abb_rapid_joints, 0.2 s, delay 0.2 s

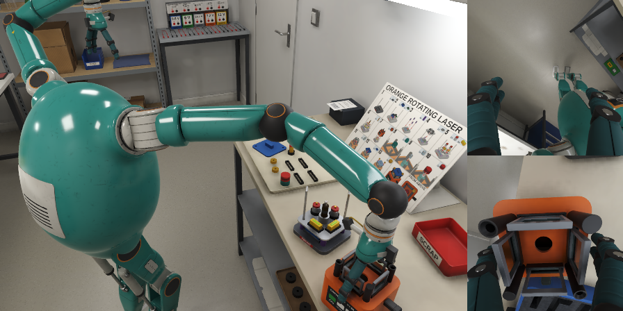R joints 84 79 131 55 71 78 87, 79 -812 96, -1 0 -100, 95 -32 -1, 126, tips 0 -80 143, 12 78 144, -12 79 144. L joints 129 94 -79 114 -51 111 -36, 300 300 391, 0 0 -100, 0 -100 0, 126, tips 0 75 145, 12 -74 147, -12 -74 147. Torso joints 484. Base. Camera -486 -869 772, 67 49 -55, 57 -82 -3
T_ROB_R: MoveAbsJ [84.0,78.9,130.8,55.2,70.6,78.2,87.2], vmax, fine, tool0;
T_ROB_R: g_MoveTo 126.1;
T_ROB_R: Set_thumb [0.0,-80.1,142.9];
T_ROB_R: Set_index [11.5,78.2,143.9];
T_ROB_R: Set_middle [-11.5,79.2,143.9];
T_ROB_L: MoveAbsJ [128.9,94.0,-79.0,113.6,-51.0,110.7,-36.2], vmax, fine, tool0;
T_ROB_L: g_MoveTo 126.1;
T_ROB_L: Set_thumb [0.0,75.1,145.4];
T_ROB_L: Set_index [11.5,-74.1,146.5];
T_ROB_L: Set_middle [-11.5,-74.1,146.5];
Set_torso [483.7];
Set_base [0.0,0.0,0.0];

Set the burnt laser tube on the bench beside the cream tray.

T_ROB_R: MoveAbsJ [91.8,79.3,119.7,55.2,70.3,83.8,87.1], vmax, fine, tool0;
T_ROB_R: g_MoveTo 116.4;
T_ROB_R: Set_thumb [0.0,-66.1,145.9];
T_ROB_R: Set_index [11.5,67.4,146.0];
T_ROB_R: Set_middle [-11.5,66.2,146.9];
Set_base [-0.1,0.0,0.0];
